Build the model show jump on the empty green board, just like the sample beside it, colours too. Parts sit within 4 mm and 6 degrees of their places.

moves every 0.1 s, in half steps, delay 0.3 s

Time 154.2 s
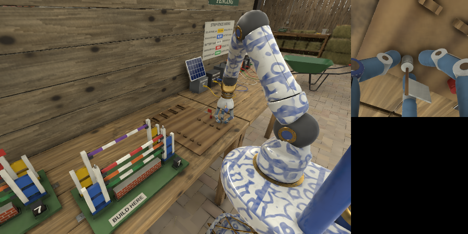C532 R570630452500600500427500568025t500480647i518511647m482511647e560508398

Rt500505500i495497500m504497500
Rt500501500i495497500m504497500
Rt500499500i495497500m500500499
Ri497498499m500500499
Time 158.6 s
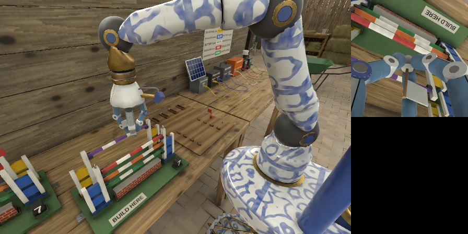C532 R467572349501600501430501429010t500486647i509505646m487507647e549498348

R434526441
R456530462
R477530481
R490516495
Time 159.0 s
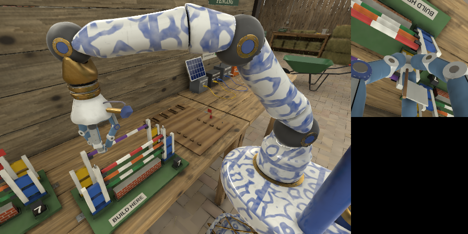C532 R450574334501600501432502427010t500486647i509505646m487507647e532510342

hold
hold
hold
hold
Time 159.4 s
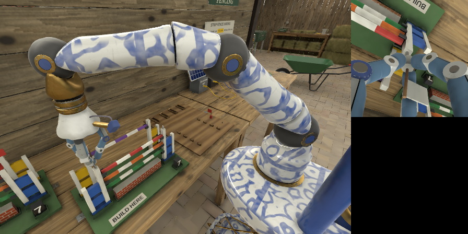C532 R445579330501600501432501427010t500486647i509505646m487507647e525518339

R500504500501498501500
R500506500506496503500
R499506501507496504500
R499506501507496504500
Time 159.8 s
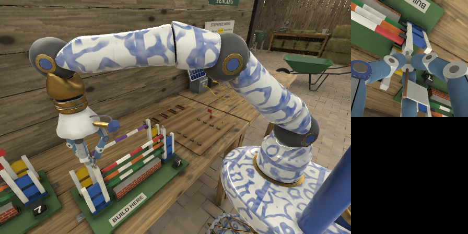C532 R445579330500600501432501427010t500486647i509505646m487507647e525518339

hold
hold
hold
R500500500501500501500
